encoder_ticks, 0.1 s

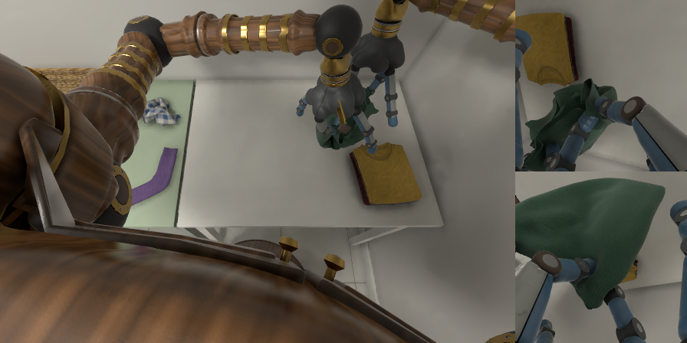R joints 25 91 -96 90 97 -97 112, 668 -84 306, -20 -16 -97, 68 -73 -2, 3, tips 0 -22 177, 115 0 177, 3 1 177, -127 0 173. L joints 33 71 -84 124 75 -91 67, 526 -29 306, 3 -25 -97, -93 34 -11, 0, tips 0 2 177, 116 0 177, 0 -18 175, -115 0 177. Torso joints 450. Base. Camera 97 21 870, 37 15 -91, 37 -93 0
2333,3080,954,3071,3151,947,3319,3,0,-22,177,115,0,177,3,1,177,-127,0,173,2429,2853,1089,3464,2904,1013,2813,0,0,2,177,116,0,177,0,-18,175,-115,0,177,450,0,0,2048

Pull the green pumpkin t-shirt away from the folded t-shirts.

2337,3082,955,3081,3151,947,3325,0,0,-1,165,116,0,177,0,-29,153,-129,0,171,2429,2853,1089,3471,2904,1012,2819,0,0,-19,161,116,0,177,0,11,157,-115,0,177,450,14,-10,2086
